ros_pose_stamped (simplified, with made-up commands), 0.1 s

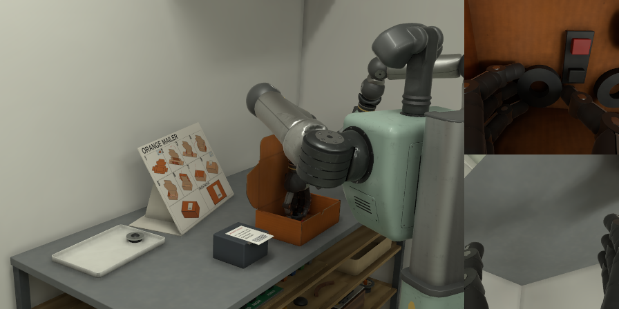R 607 -274 219, 34 -3 -94, 8 100 -1, 126, tips 0 -76 145, 23 73 147, 0 74 147, -23 74 147. L 570 -17 26, 1 1 -100, -46 89 0, 46, tips 0 30 145, 23 -27 146, 0 -34 147, -23 -22 145. Base. Camera -941 971 721, 86 -43 -27, -44 -90 2
right_pose: {position: {x: 0.6066, y: -0.2740, z: 0.2193}, orientation: {x: 0.039, y: 0.984, z: -0.010, w: 0.175}}
right_gripper: {position: 0.1261}
right_thumb: {thumb_x: 0.0000, thumb_y: -0.0758, thumb_z: 0.1450}
right_index: {index_x: 0.0230, index_y: 0.0734, index_z: 0.1468}
right_middle: {middle_x: 0.0000, middle_y: 0.0743, middle_z: 0.1467}
right_ring: {ring_x: -0.0230, ring_y: 0.0737, ring_z: 0.1470}
left_pose: {position: {x: 0.5701, y: -0.0174, z: 0.0257}, orientation: {x: -0.237, y: 0.971, z: 0.003, w: 0.004}}
left_gripper: {position: 0.0460}
left_thumb: {thumb_x: 0.0000, thumb_y: 0.0298, thumb_z: 0.1447}
left_index: {index_x: 0.0230, index_y: -0.0268, index_z: 0.1462}
left_middle: {middle_x: 0.0000, middle_y: -0.0339, middle_z: 0.1469}
left_ring: {ring_x: -0.0230, ring_y: -0.0216, ring_z: 0.1453}
base: {forward: 0.0000, left: 0.0000, turn_left: 0.000}

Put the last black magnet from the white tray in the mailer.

right_pose: {position: {x: 0.6066, y: -0.2741, z: 0.2192}, orientation: {x: 0.039, y: 0.984, z: -0.010, w: 0.175}}
right_thumb: {thumb_x: 0.0000, thumb_y: -0.0758, thumb_z: 0.1453}
right_index: {index_x: 0.0230, index_y: 0.0738, index_z: 0.1466}
right_middle: {middle_x: 0.0000, middle_y: 0.0743, middle_z: 0.1466}
right_ring: {ring_x: -0.0230, ring_y: 0.0741, ring_z: 0.1468}
left_pose: {position: {x: 0.5695, y: -0.0179, z: 0.0245}, orientation: {x: -0.237, y: 0.971, z: 0.002, w: 0.003}}
left_gripper: {position: 0.0465}
left_thumb: {thumb_x: 0.0000, thumb_y: 0.0296, thumb_z: 0.1445}
left_index: {index_x: 0.0230, index_y: -0.0270, index_z: 0.1458}
left_middle: {middle_x: 0.0000, middle_y: -0.0349, middle_z: 0.1469}
left_ring: {ring_x: -0.0230, ring_y: -0.0221, ring_z: 0.1450}
base: {forward: 0.0000, left: -0.0001, turn_left: 0.000}
